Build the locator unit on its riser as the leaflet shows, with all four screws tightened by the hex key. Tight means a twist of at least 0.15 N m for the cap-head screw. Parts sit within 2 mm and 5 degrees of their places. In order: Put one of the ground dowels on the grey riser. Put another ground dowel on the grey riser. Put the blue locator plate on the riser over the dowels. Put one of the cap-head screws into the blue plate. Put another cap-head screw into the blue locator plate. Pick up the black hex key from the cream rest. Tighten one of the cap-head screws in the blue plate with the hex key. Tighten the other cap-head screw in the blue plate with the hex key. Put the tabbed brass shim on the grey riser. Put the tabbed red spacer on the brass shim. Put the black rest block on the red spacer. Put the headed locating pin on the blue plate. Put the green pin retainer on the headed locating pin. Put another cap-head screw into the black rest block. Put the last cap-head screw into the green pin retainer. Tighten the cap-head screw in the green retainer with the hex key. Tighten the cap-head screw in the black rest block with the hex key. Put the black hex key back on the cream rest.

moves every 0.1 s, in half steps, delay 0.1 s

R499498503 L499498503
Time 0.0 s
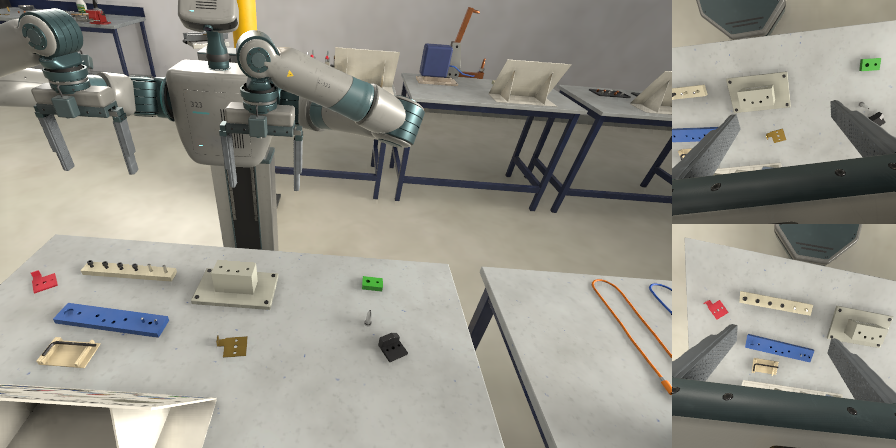C537 R379603425500600500600500499128e302565446 L469605421500600500600500499128e541573448

B500504499
B501516498
B502531496
B503545493
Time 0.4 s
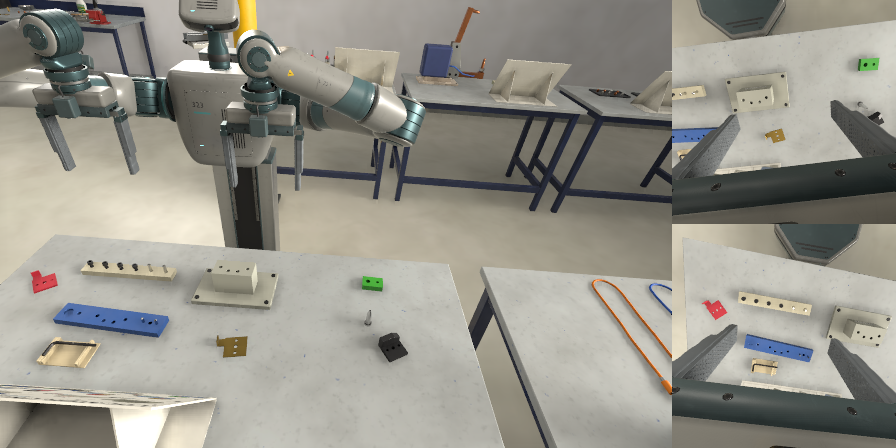C537 R380603425501600500600499499128e304565446 L470605420501600500600499499128e543573447

B504555492
B504560492
B504559492
B503553492
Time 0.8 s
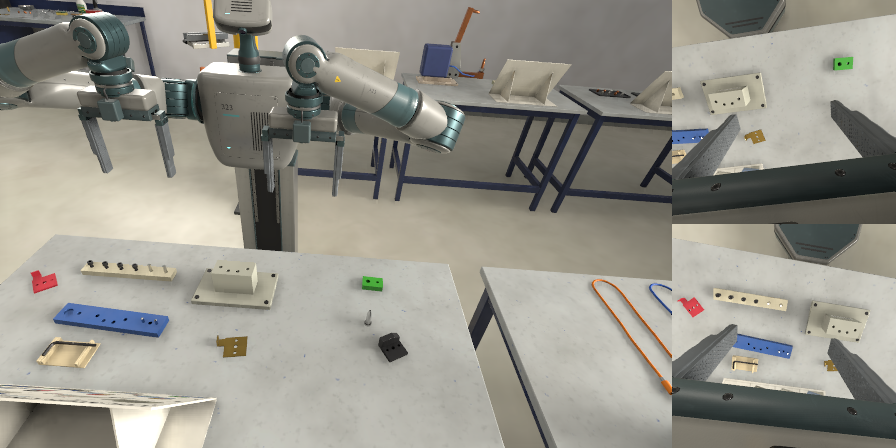C537 R403603424500600500600500497128e323565447 L493606417500600500600500497128e562573443

B503543493
B502530496
B501514498
hold
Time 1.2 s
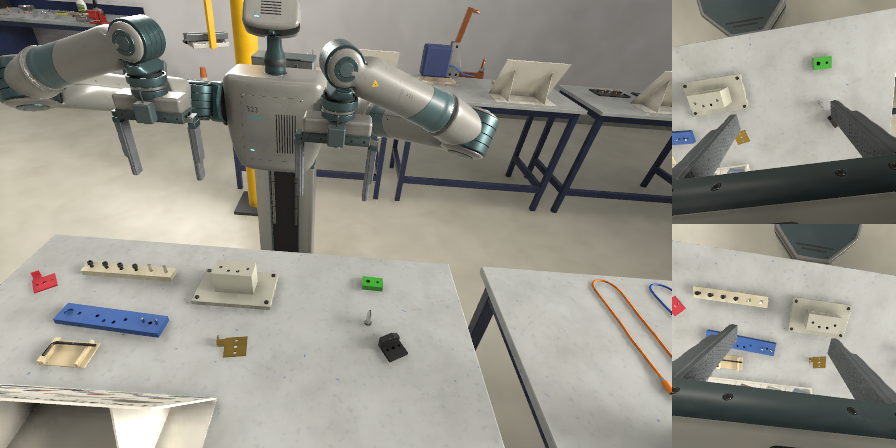C537 R417603423500600500600500495128e339565448 L507606415499600500600501495128e578573438

hold
hold
hold
hold
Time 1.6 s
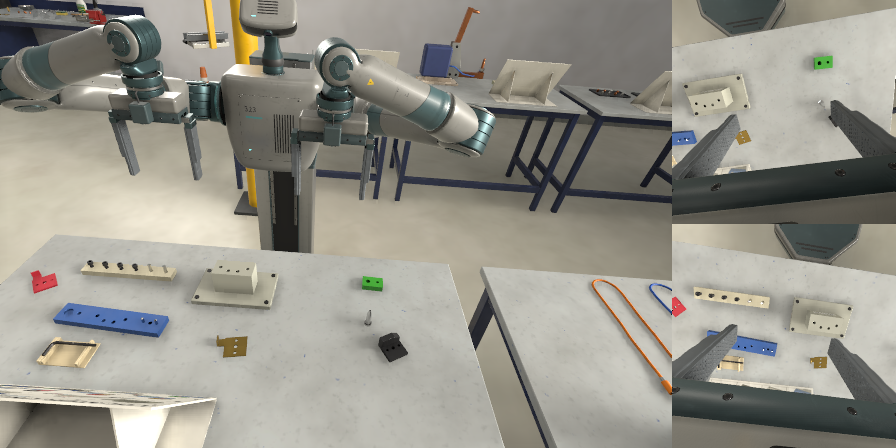C537 R415603423500600500600500495128e340565448 L504605415500600500600500495128e578573438

hold
hold
hold
R491520504500500500460e490502507
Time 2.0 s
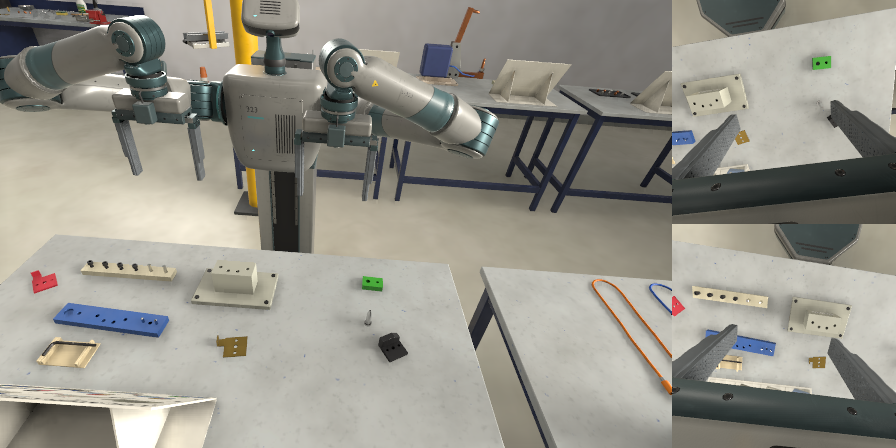C537 R416603423500600500600500495128e340565447 L506605415500600500600500495128e579573438

R485542505500500500460e477502517
R474574505500498500460e461502530
R465596504500498500460e454522529
R459614507500496500460e449548524
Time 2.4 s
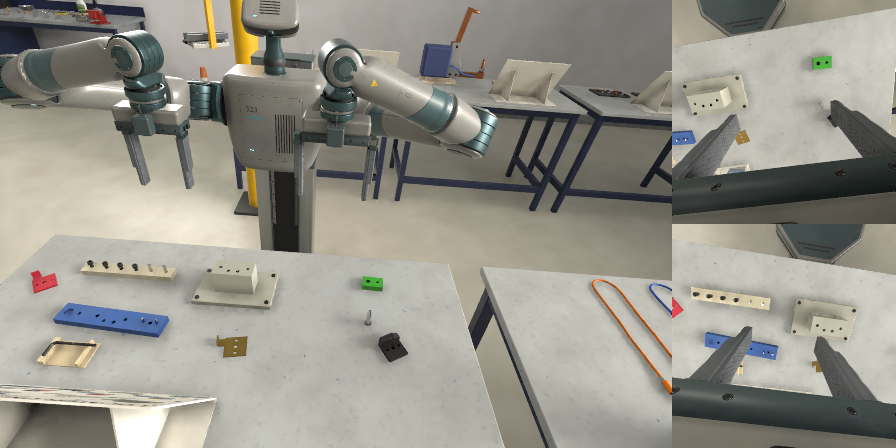C537 R413611423500600500600500495088e337565450 L506605415500600500600500495128e579573438

R455624507500496500460e452568519
R455628507499494498460e452576521
R455628507499496498466
R458628508500496500500
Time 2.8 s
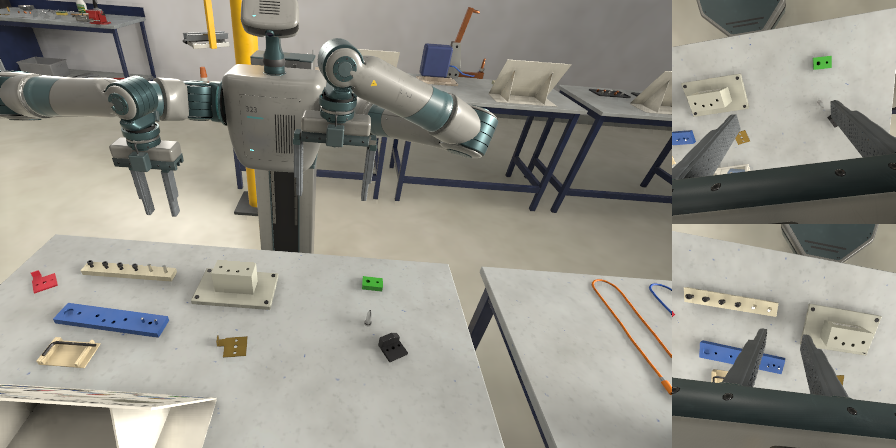C537 R406632423500600500600500498033e329573454 L505605415500600500600500495128e579573438

R458626508500496500500
R462620508498496501500
R467608505498496501500
R478588505
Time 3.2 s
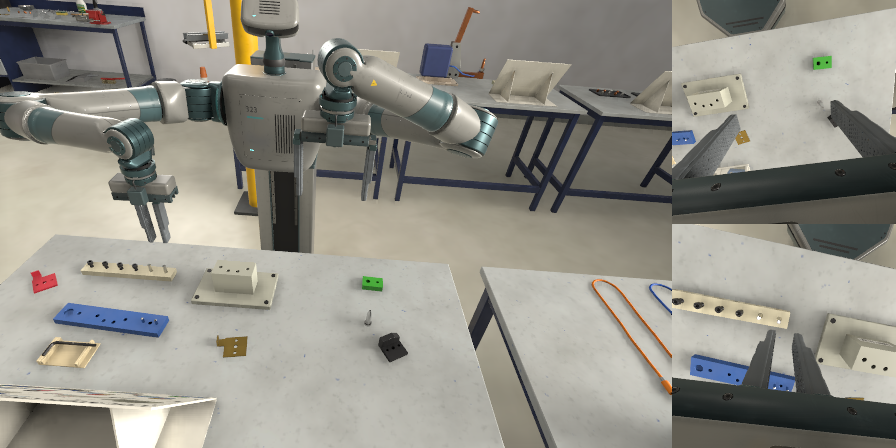C537 R399653424500600500600500500024e322587458 L505605415500600500600500495128e579573438

R486564504e489530509
R495538502
hold
R501502502
